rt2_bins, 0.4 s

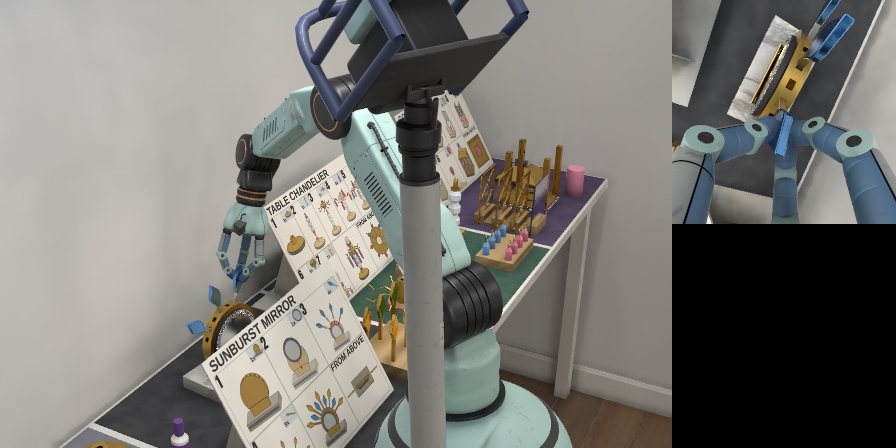R 522 -139 219, 4 31 -95, 99 -11 1, 2, tips 0 -13 146, 6 5 144, -6 5 144. Base. Camera -514 1253 1153, 45 -78 -43, -87 -50 -1

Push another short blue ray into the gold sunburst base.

0 128 129 125 128 128 128 255 128 104 146 138 147 142 118 147 141 128 128 128
